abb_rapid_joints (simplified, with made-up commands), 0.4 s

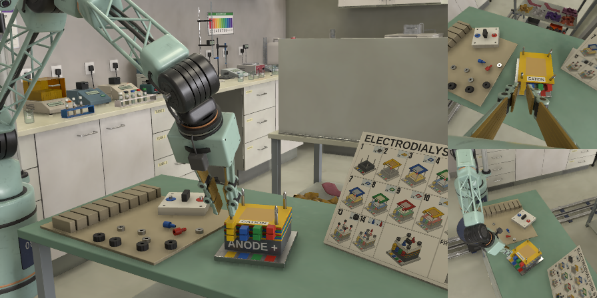R joints 34 46 74 29 76 -124, 824 -354 999, 9 50 -86, 98 -20 -1, 25. Torso joints 36. Base. Camera 1006 -1465 1397, -15 96 -23, 99 15 -3
MoveAbsJ [34.4,45.6,74.4,28.8,75.6,-123.9], v10, fine, tool0;
g_MoveTo 24.6;
Set_torso [36.1];
Set_base [0.0,0.0,0.0];

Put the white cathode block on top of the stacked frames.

MoveAbsJ [33.5,40.2,84.0,31.4,67.7,-109.4], v100, fine, tool0;
Set_base [0.1,0.1,0.0];
